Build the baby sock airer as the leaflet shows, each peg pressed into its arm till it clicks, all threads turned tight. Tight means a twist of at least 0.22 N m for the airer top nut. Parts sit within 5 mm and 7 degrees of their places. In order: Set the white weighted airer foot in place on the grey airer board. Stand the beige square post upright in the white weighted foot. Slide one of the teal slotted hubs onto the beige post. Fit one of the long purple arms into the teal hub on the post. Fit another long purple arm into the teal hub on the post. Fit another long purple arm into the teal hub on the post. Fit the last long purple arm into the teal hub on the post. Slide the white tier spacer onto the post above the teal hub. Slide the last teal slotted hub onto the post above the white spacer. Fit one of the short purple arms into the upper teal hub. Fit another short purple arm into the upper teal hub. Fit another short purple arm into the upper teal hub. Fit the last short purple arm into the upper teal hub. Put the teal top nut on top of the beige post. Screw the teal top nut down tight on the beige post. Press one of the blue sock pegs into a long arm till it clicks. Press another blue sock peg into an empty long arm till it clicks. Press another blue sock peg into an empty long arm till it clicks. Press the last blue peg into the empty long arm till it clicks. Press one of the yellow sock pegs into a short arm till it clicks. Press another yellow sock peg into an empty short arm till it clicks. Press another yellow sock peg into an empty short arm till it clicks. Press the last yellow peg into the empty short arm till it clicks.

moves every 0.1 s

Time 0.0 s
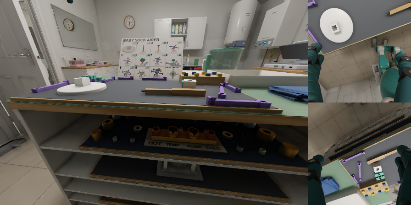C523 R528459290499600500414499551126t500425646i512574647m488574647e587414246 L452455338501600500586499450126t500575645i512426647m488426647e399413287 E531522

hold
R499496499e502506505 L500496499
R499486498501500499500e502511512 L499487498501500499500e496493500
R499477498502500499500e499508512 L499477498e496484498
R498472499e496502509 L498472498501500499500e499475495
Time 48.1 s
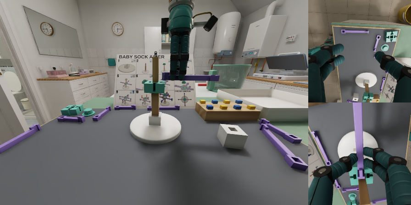C521 R516505325499600493487493401006t500489645i512512646m488512646e578459290 L405474308500600501500499600055t500537645i512464647m488464647e375436243 E500520

R497501499502500500500
R496501500502500500500
R497501500502500501500
R498502500
R499503500
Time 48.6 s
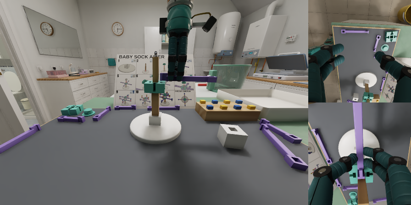C521 R515505325499600497487496401006t500489645i512512646m488512646e579459290 L405474308500600501500499600055t500537645i512464647m488464647e375436243 E500520

R500504499
R500503500
R500503500
R500504500
hold
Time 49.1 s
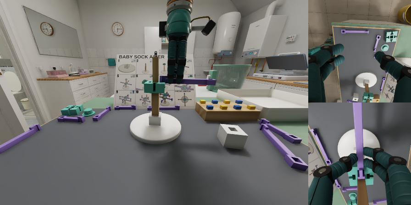C521 R515507325499600496487496401006t500489645i512512646m488512646e579460290 L405474308500600501500499600055t500537645i512464647m488464647e375436243 E500520

hold
hold
R500505500501500499500
R500510499
R500512499i500481491m500481491
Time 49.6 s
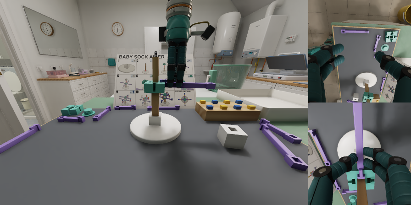C521 R515510325500600497486497401006t500489645i512512646m488512646e579462290 L405474308500600501500499600055t500537645i512464647m488464647e375436243 E500520

R501509500501500500500
R501505500
hold
hold
Rt500512495i500490496m500490496
R500501500t500501500i500499500m500499500
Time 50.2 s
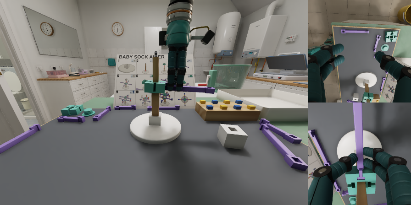C521 R515512325499600498486498401006t500489645i512512646m488512646e580463290 L405474308500600501500499600055t500537645i512464647m488464647e375436243 E500520

Rt500499500i500501500m500501500
Rt500498500i500503500m500503500
Rt500497499i500503499m500504499
Rt500492500i500508500m500508500
Rt500491500
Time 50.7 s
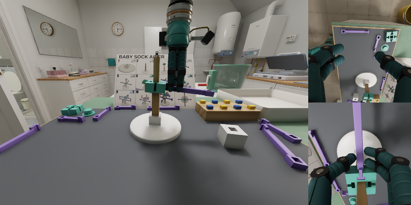C521 R515513325500600498486498401016t500484645i512517646m488517646e580463290 L405474308500600500500500600055t500537645i512464647m488464647e375436243 E500520

Ri500505500
hold
hold
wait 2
R500499500
hold
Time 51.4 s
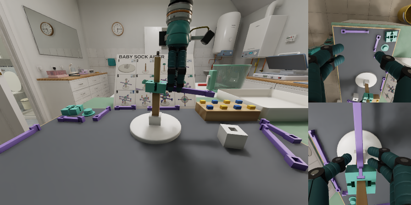C521 R515512325500600498487498401027t500477645i512522646m488522647e580463290 L405474308500600501500499600055t500537645i512464647m488464647e375436243 E500520

R500494500500502500500
R502485500500506499500
R504481501500517499500
R506486501500530500500e504488498
R508491501500538499500
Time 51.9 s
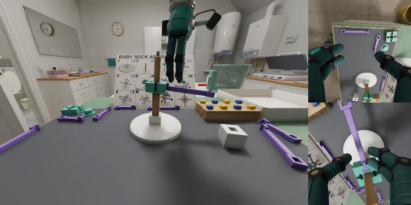C521 R517505325500600498455498411027t500477645i512522646m488522647e580459289 L405474308500600500500500600055t500537645i512464647m488464647e375436243 E500520

R509494501500541499500
R509494501500542499500
R509495500500542499500
R509494501501542499500e508492496
R509494501501542500500e508491496
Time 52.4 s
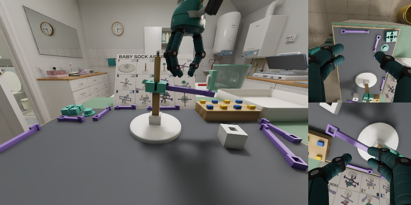C521 R522502326500600499405500469027t500477645i512522646m488522647e584455288 L405474308500600500500500600055t500537645i512464647m488464647e375436243 E500520

R509494501500542500500
R509495501500542499500
R509495501501542499500
R509494501501542500500
R509494501500542500500e506492496
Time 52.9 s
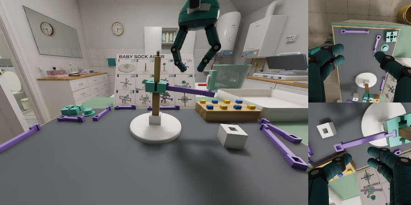C521 R527499326500600499411500545027t500477645i512522646m488522647e588453286 L405474308500600501500499600055t500537645i512464647m488464647e375436243 E500520

R509494501500542500500e505491496
R509494501500542500500e505492496
R509494501501542499500
R508495501501542499500
R508497501500540500500
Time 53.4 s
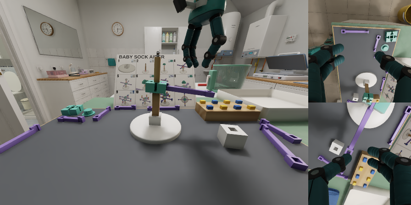C521 R532496327500600500469500595027t500477645i512522646m488522647e590449284 L405474308500600501500499600055t500537645i512464647m488464647e375436243 E500520

R507502501500533500500
R505511501500523500500
R503513500500513500500
R502507500500506500500
R500501500
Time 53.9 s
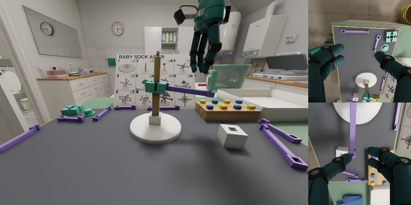C521 R534500327500600500500500600027t500477645i512522646m488522647e593450283 L405474308500600500500500600055t500537645i512464647m488464647e375436243 E500520

hold
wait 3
B501501500
B503502500
B504503500
B504503500
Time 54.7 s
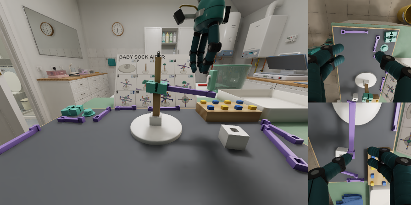C521 R533500327500600500500500600027t500477645i512522646m488522647e592450283 L405474308500600501500499600055t500537645i512464647m488464647e375436243 E500520

B505503500
B505504500
B506504500
B507505500
B507505500
